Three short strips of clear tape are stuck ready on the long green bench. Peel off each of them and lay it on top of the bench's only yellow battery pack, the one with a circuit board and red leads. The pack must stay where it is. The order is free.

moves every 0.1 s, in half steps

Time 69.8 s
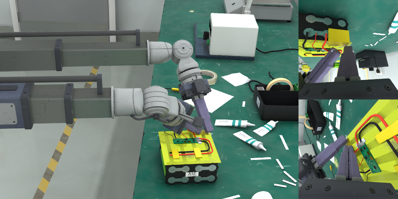C530 R537674510552567553453574452000e479631476 L544675510531569435591500543000e500631549

hold
hold
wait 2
R498492499501502498500 L498496499
R497488498502502497500 L498494496
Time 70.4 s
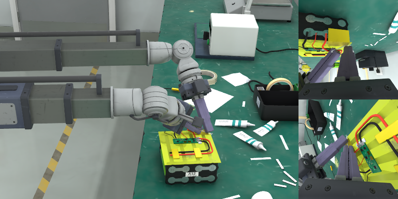C530 R537673510553566553453575453000e479631475 L544675510531569435591500543000e500631549

R496488500504502498500
R495492502
R495494502501500498500
R495494502
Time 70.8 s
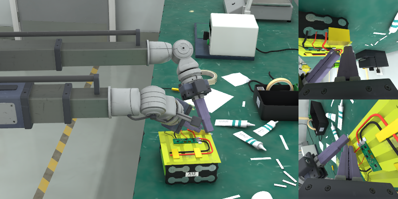C530 R536672510554565553454576454000e477631475 L544675509531569435591500543000e500631548

R493494501501498498500
R493494501
R493494501503500499500
R493492501
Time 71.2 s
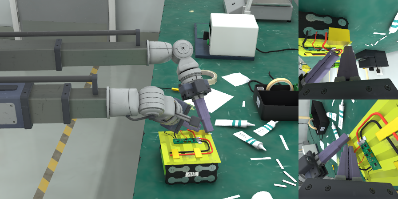C530 R536671510554564554455577455000e476631475 L544675509531569435591500543000e500631548

R494494499501500498500
R496494500501500498500
R495494502
R493494501501500498500
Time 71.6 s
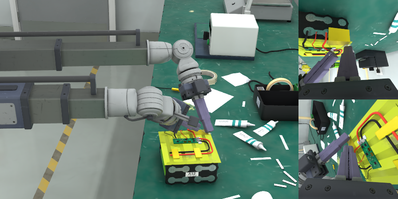C530 R535671510555563554455578455000e475631474 L544675509531569435591500543000e500631548

R493492501
R493492501503500499500
R497496501500500500500
hold
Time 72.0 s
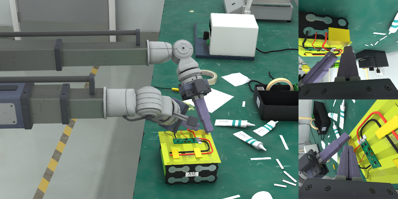C530 R535671510556563554456578456000e475631474 L544675509531569435591500543000e500631548

R497496501
hold
hold
hold
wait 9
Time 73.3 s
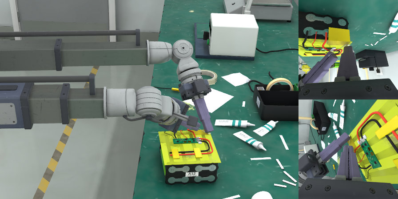C530 R535671510556563554456578456000e475631474 L544675509531569435591500543000e500631548

hold
hold
hold
hold
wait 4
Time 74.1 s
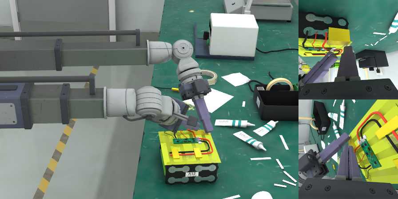C530 R535671510556563554456578456000e475631474 L544675509531569435591500543000e500631548

hold
hold
hold
hold
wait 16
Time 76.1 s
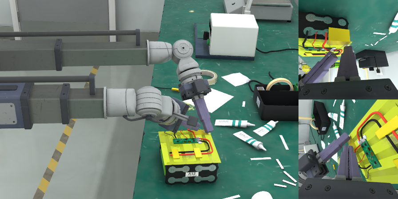C530 R535671510556563554456578456000e475631474 L544675509531569435591500543000e500631548

hold
hold
hold
hold
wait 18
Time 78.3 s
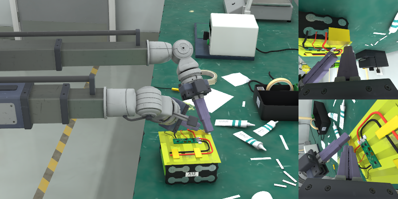C530 R535671510556563554456578456000e475631474 L544675509531569435591500543000e500631548

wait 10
R497494501503498499500 L497498501
L497498501502500501500
R497496501500500500500
hold
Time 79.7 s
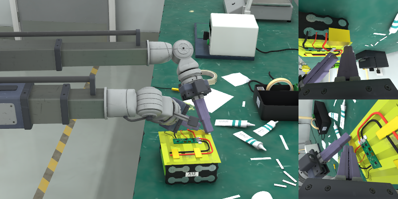C530 R535670510556562555456578456000e475631474 L544675509531570435591500543000e500631548

L497496501
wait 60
R498498499
R500500500499498502500
R502502501498498503500
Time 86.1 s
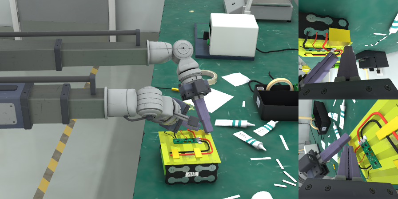C530 R535671510555563555456578456000e476631474 L544675509531570435591500543000e500631548

R504502500498498503514
R502500501
hold
hold
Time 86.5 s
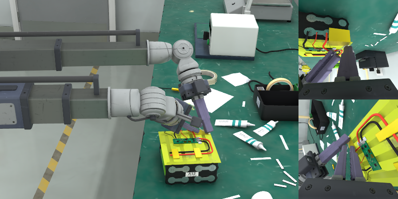C530 R536671510554564555455577455011e477631474 L544675509531570435591500543000e500631548

R497500501498500499500
hold
hold
hold
R495496497501500498500 L499496502497500501500
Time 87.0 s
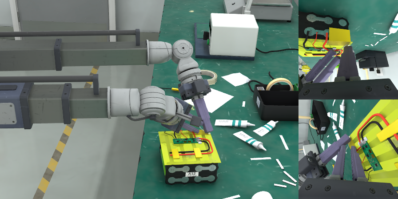C530 R536671510554564555455577455013e477631474 L544675509531570435591500543000e500631548

R492490493502500497500 L501490503496500500500
R486480488507500492500 L502484508493500496500
R480470482510502490500 L504476514490500494500
R483470481512504491500 L501468526485500494500
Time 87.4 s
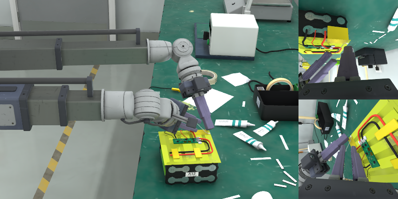C530 R534668507558558558459582459014e473631471 L545673511532566432591500542000e500631551

R488474484514508496486 L497464537482500492500
R497482494516516504500 L494466552484494491500
R503490502517524510500 L494472563488488493500
R508496507515528513500 L496486580495480497500
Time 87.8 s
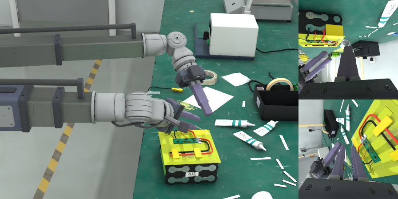C530 R533664505563552557453585474014e469631470 L544666521538556426589500546000e495631563

R509498508517528514500 L496498592500472500500
R509498505517528514500 L492504599503468502500
R508498502519528515500 L490506603503466502500
R507498504520528514500 L488506603503466502500
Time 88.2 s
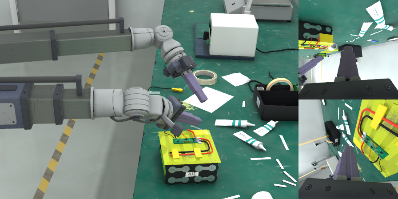C530 R536664506569553550441580496000e468631474 L543667542553557437576500565000e485631575

R507498504518528513500 L482506605502466504500
R505498503518528513500 L478508607504466505500
R502498504519528511500 L477510606506466506500
R503498502521528512500 L473512609506468506500
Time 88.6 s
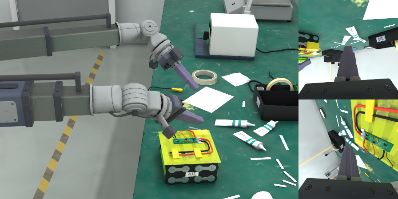C530 R537665507573553543435573520000e466631478 L539669565565561454557500582000e474631586

R503498502521528512500 L469510609503468506500
R502498501521528512500 L464510608503468506500
R502498501520528509500 L460512604503468506500
R504498500520528509500 L456512599503468506500
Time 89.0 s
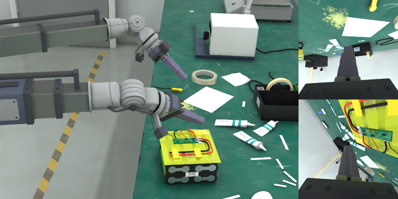C530 R538665507577553535436563545000e465631482 L532672588571565472536501593000e464631596

R508500502522528510500 L454510598502470508500
R510500503522528510500 L449510598502470508500
R511500504522528510500 L445510598502468508500
R510502506523528508500 L440510595502468508500
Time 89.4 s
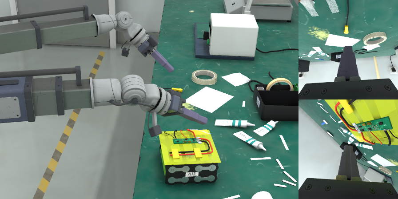C530 R540665508580554527444549566000e466631486 L521675610571569490514501599000e454631605

R510502506525528509500 L436510593501468507500
R509500505525528509500 L431510590501468507500
R509500505523526508500 L429510584500468509500
R507500504521526507500 L430514582500470512500
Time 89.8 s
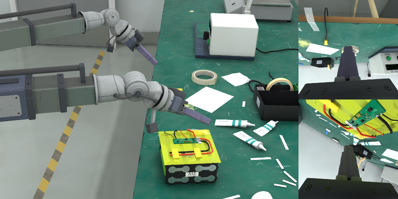C530 R543666509581555520457532584000e468631491 L506677629568573507489501599000e443631612

R507502504521528507500 L431518581498470515500
R507500504524528507500 L432522576497470517500
R506500506524528507500 L432524572495472520500
R506500506524528507500 L431524565494474519500
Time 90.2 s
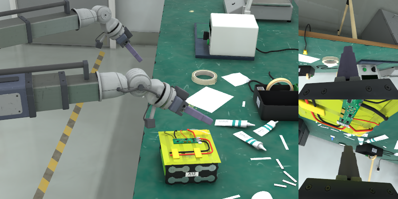C530 R544667510582556513474515595000e469631495 L492682646555581518468500595000e437631620

R506500506523528504500 L429522561492472518500
R502500504519522504500 L427520555492472518500
R501500503512516502500 L427520553492472518500
R499498502506508501500 L425518547489472519500
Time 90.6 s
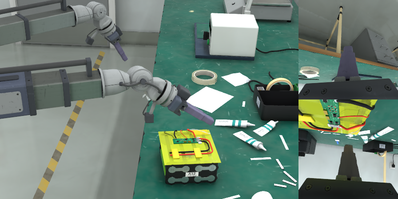C530 R545667511582557507490502600000e470631499 L476687658539589523449500586000e432631629

L429516540490474517500
L444510530492480514500
L461506520493486508500
L479502509495492504500
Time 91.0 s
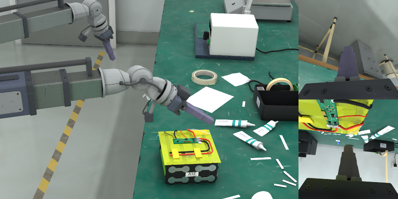C530 R545667511582557507491501600000e470631499 L464690665527594522436500577000e428631635

hold
hold
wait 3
R501498498
hold
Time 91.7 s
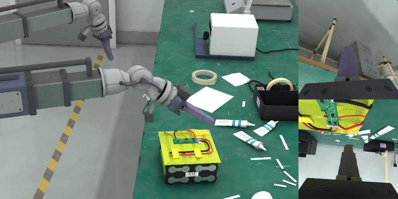C530 R546667511582557507491501600000e470631499 L463690666526594521435500576000e428631636

hold
hold
R498494499 L500494500
R498482499e498484499 L500482500e501484498
R498466499e500468500 L498466499e501468498
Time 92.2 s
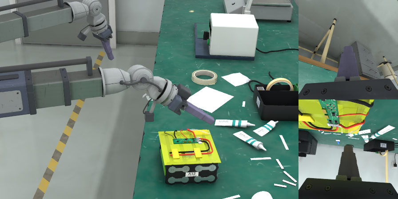C530 R546666511582557507491501600000e470630499 L463689666526594521435500576000e428630636

R498452499e498458499 L498452499e499458497
R498450499e498456499 L498450499e499456497
R500454500e500456500 L500454500e502456501
R499468502e502470501 L500468500e502470501
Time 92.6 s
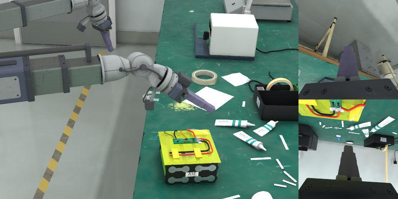C530 R546656510582557507491501600000e470620499 L463679666526594521435500576000e428620636

hold
hold
R501508498502502505500
R501516498501506510500
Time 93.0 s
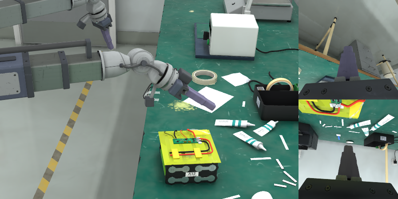C530 R546656511581558507492500600000e471619499 L463678666526594521435500576000e428619636

R502528497500512516500
R502538497501514523500
R500540496500516528500
R497538498499516527500
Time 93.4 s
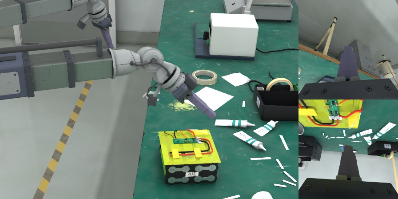C530 R546663510571571499502499600000e478619503 L463678666526594521435500576000e428619636

R491536500501516526500
R489532499501516526500
R491524500503514520500
R494516503501510514500
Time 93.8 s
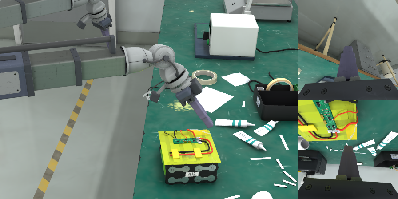C530 R545670510557582493513500599000e485619507 L463678666526594521435500576000e428619636

hold
R497500501
R498498499502500501500
hold
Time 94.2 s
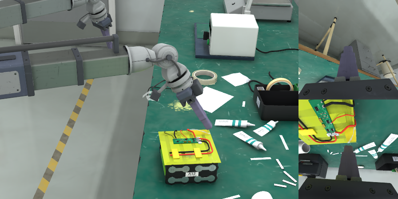C530 R544672510554584492515500599000e486619508 L463678666526594521435500576000e428619636

R498498499500500500500
hold
R497502501501504503500
R496506502501508507500
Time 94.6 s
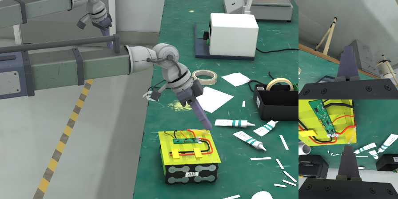C530 R544672510552585491517500598000e487619508 L463678666526594521435500576000e428619636

R496508502501508510500
R496508502501504510500
R497506501502502508500
R497506501501502507500
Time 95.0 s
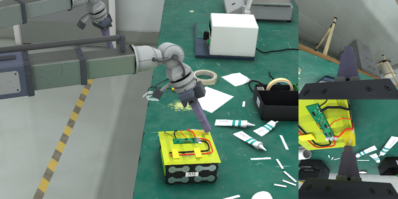C530 R543674511546588490521500598000e490619509 L463678666526594521435500576000e428619636

R497504501501500507500
R497504501502500505500
R498502499502500505500
R498504499502500505500
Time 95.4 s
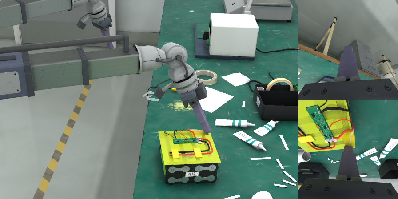C530 R543676511542590491521500598000e493619509 L463678666526594521435500576000e428619636

R498504499502500505500
R498498499500500500500
hold
hold
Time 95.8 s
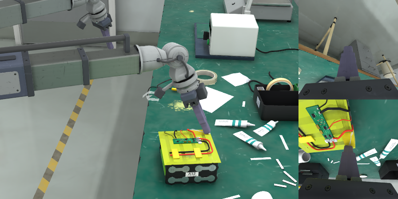C530 R543676511541591491520500598000e493619509 L463678666526594521435500576000e428619636

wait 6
R496498500
R493496501501500498500
R486496504501496498500
R481498505500492500500
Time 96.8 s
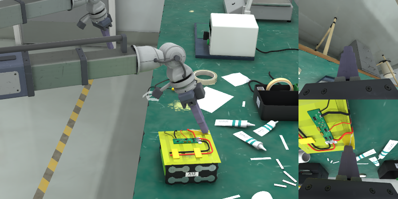C530 R541676511542590492518500598000e491619509 L463678666526594521435500576000e428619636

R479498504500492500500
R479498504500492500500
R482498504500488500500
R485496503501486498500
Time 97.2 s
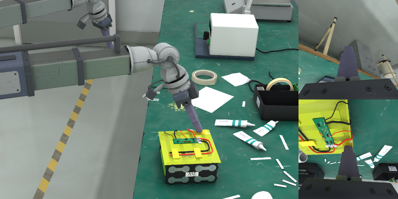C530 R537676512542590496511500599000e487619508 L463678666526594521435500576000e428619636

R491490500499490493500
R498482499497494485500
R504470498499492474500
R506462494499490469500
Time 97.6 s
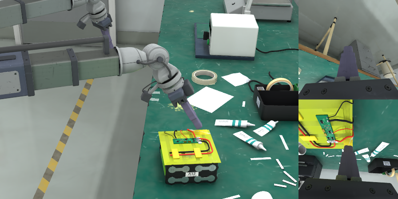C530 R537671512555584498504500600000e480619506 L463678666526594521435500576000e428619636

R503470495498492478500
hold
hold
hold
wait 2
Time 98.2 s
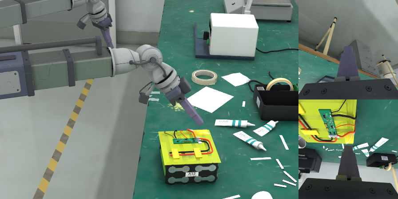C530 R538669512560580499502500600000e476619504 L463678666526594521435500576000e428619636

R497494510502500497500
R494488522501500494535
R492484546499502490500
R491482569500502488500
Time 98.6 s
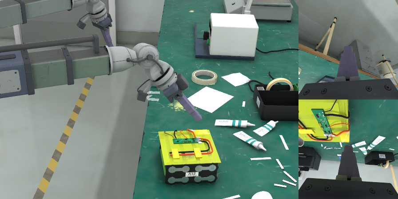C530 R537667517564577499502500600000e474619509 L463678666526594521435500576000e428619636

R488486585500502491500
R488494594501502498500
R487500601
R482502600501502503500
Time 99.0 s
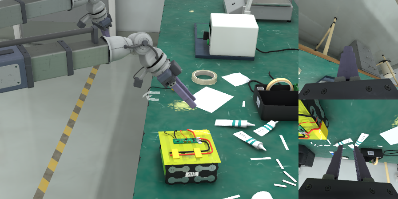C530 R535666537566575498503500600032e471619526 L463678666526594521435500576000e428619636

R475502596501504503500
R471504596500502504500
R461506590501502507500
R451510587501502510500
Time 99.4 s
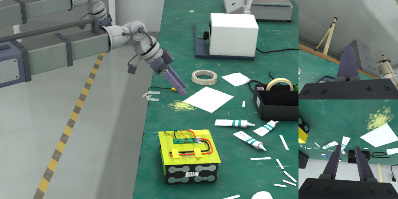C530 R528668558563577496506500600035e468619545 L463678666526594521435500576000e428619636

R441512584501500510500
R438512582500500512500
R433512577500502512500
R432512576502502513500
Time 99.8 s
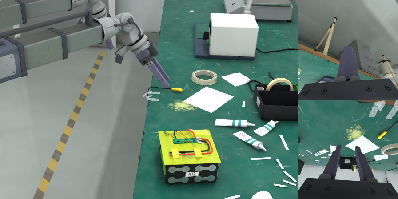C530 R515671576557582496507500600035e461619561 L463678666526594521435500576000e428619636

R432512572502502513500
R436510565501502510500
R451506546501500507500
R468504528502500505500
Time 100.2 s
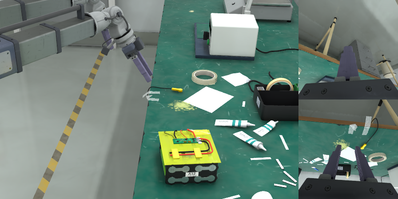C530 R502673590551586496508500600035e454619573 L463678666526594521435501576000e428619636

R487502511
hold
R498498499
hold
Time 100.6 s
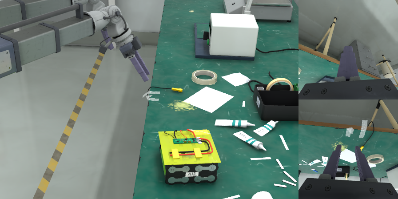C530 R500673591550587496508500600035e453619574 L463678666526594521435501576000e428619636

R500498500500500500503
R501498503
R500498504
R499496502498498499500
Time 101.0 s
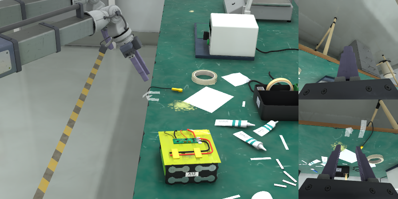C530 R500673592550587496508500600038e453619575 L463678666526594521435501576000e428619636

hold
R498498499500500500500
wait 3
R501502498 L498502499
R500512500e500516500 L498512499e500516500
